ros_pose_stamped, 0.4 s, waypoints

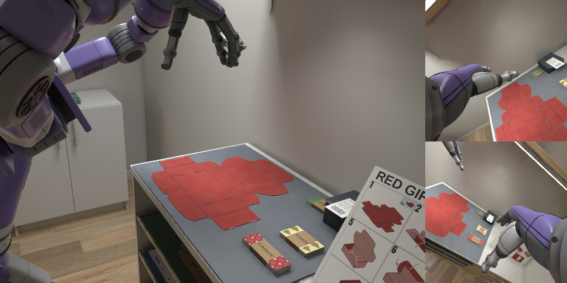R 342 -335 1296, 0 0 -100, 100 0 0, 96, tips 15 -12 123, 21 106 124, 4 106 125, -13 107 122. L 547 -25 1256, 0 0 -100, -100 0 0, 61, tips 80 -61 100, 25 -135 106, 4 -138 115, -15 -127 113. Base. Camera 40 -938 1411, 45 81 -37, 88 -48 2
right_pose: {position: {x: 0.3417, y: -0.3350, z: 1.2961}, orientation: {x: -0.707, y: -0.707, z: 0.000, w: 0.000}}
right_gripper: {position: 0.0960}
right_thumb: {thumb_x: 0.0149, thumb_y: -0.0120, thumb_z: 0.1231}
right_index: {index_x: 0.0211, index_y: 0.1056, index_z: 0.1242}
right_middle: {middle_x: 0.0039, middle_y: 0.1063, middle_z: 0.1253}
right_ring: {ring_x: -0.0126, ring_y: 0.1067, ring_z: 0.1216}
left_pose: {position: {x: 0.5471, y: -0.0250, z: 1.2561}, orientation: {x: 0.707, y: -0.707, z: 0.000, w: 0.000}}
left_gripper: {position: 0.0611}
left_thumb: {thumb_x: 0.0803, thumb_y: -0.0606, thumb_z: 0.0999}
left_index: {index_x: 0.0252, index_y: -0.1351, index_z: 0.1063}
left_middle: {middle_x: 0.0039, middle_y: -0.1384, middle_z: 0.1151}
left_ring: {ring_x: -0.0149, ring_y: -0.1266, ring_z: 0.1128}
base: {forward: 0.0000, left: 0.0000, turn_left: 0.000}

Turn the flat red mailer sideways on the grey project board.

right_pose: {position: {x: 0.3416, y: -0.3350, z: 1.2963}, orientation: {x: -0.707, y: -0.707, z: 0.000, w: 0.000}}
left_pose: {position: {x: 0.5469, y: -0.0251, z: 1.2564}, orientation: {x: 0.707, y: -0.707, z: 0.000, w: 0.000}}
left_gripper: {position: 0.0298}
left_thumb: {thumb_x: 0.0560, thumb_y: -0.1033, thumb_z: 0.0748}
left_index: {index_x: 0.0266, index_y: -0.1440, index_z: 0.0967}
left_middle: {middle_x: 0.0048, middle_y: -0.1526, middle_z: 0.1027}
left_ring: {ring_x: -0.0175, ring_y: -0.1446, ring_z: 0.0975}
